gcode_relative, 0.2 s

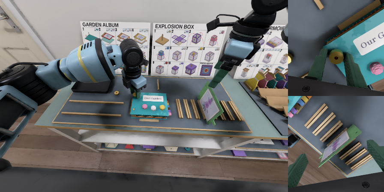R 519 -241 215, 1 0 -100, 87 -50 0, 110. L 536 63 68, 0 0 -100, -73 -69 0, 33. Base. Head 3 51. Camera 224 4 439, 63 3 -78, 5 -100 0

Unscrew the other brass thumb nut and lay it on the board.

T2 G91 G1 X0.1 Y0.0 Z0.0 A-0.1 B0.5 C-25.8 S32.7
